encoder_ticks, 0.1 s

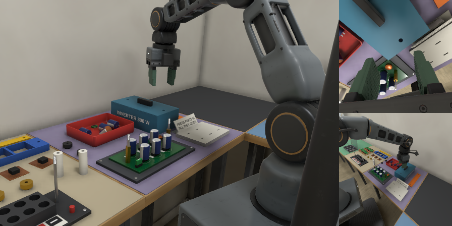R joints 3 29 82 0 68 12, 570 -26 165, 0 0 -100, -25 -97 0, 51. Torso joints 421. Base. Camera -208 537 378, 75 -58 -32, -59 -80 7
2081,2379,2983,2045,2827,2181,51,421,0,0,2048

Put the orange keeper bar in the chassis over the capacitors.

2129,2495,2829,2046,2865,2001,51,421,0,0,2048
